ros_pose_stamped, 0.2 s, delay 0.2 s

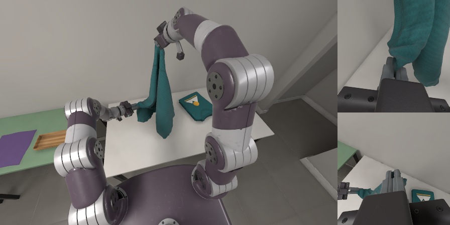R 618 -110 1614, 79 28 -54, 49 -82 29, 4. L 615 59 1213, 47 -80 -38, -87 -35 -35, 7. Base. Camera 17 -17 1860, 60 -14 -79, -23 -97 0
right_pose: {position: {x: 0.6182, y: -0.1101, z: 1.6138}, orientation: {x: 0.825, y: 0.298, z: 0.480, w: 0.005}}
right_gripper: {position: 0.0038}
left_pose: {position: {x: 0.6149, y: 0.0585, z: 1.2131}, orientation: {x: 0.628, y: -0.542, z: 0.530, w: 0.177}}
left_gripper: {position: 0.0067}
base: {forward: 0.0000, left: 0.0000, turn_left: 0.000}

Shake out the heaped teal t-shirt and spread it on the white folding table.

right_pose: {position: {x: 0.6523, y: -0.1383, z: 1.5874}, orientation: {x: 0.821, y: 0.281, z: 0.490, w: 0.083}}
right_gripper: {position: 0.0030}
left_pose: {position: {x: 0.6532, y: 0.0675, z: 1.2460}, orientation: {x: 0.627, y: -0.556, z: 0.541, w: 0.073}}
left_gripper: {position: 0.0045}
base: {forward: -0.0001, left: -0.0001, turn_left: 0.000}
